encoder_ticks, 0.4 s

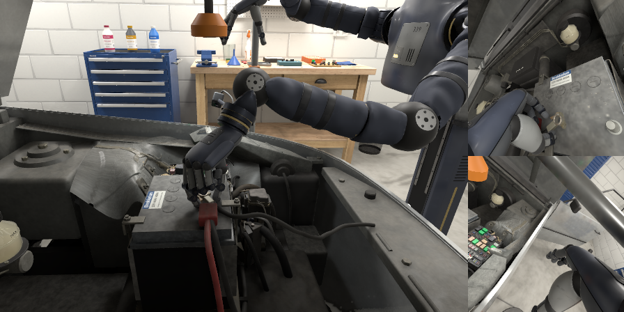R joints 101 23 -79 90 -114 91 -115, 599 -50 1135, 0 0 -100, 100 0 0, 96, tips 15 -12 123, 21 106 124, 4 106 125, -13 107 122, -28 104 102. L joints 50 27 -23 63 8 -79 33, 697 409 877, -7 13 -99, -86 -51 -1, 13, tips 15 -28 124, 15 -69 125, 6 -44 74, -10 -40 66, -21 -39 60. Torso joints 679. Camera 674 880 1173, -5 -91 -41, -100 5 1
3198,2311,1155,3078,755,3081,737,96,15,-12,123,21,106,124,4,106,125,-13,107,122,-28,104,102,2619,2352,1788,2764,2143,1149,2421,13,15,-28,124,15,-69,125,6,-44,74,-10,-40,66,-21,-39,60,679

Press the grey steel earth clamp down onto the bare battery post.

3198,2310,1154,3075,755,3081,736,96,15,-12,123,21,106,124,4,106,125,-13,107,122,-28,104,102,2619,2351,1790,2758,2146,1152,2419,6,15,-31,124,15,-61,126,6,-44,73,-10,-40,66,-21,-39,60,679
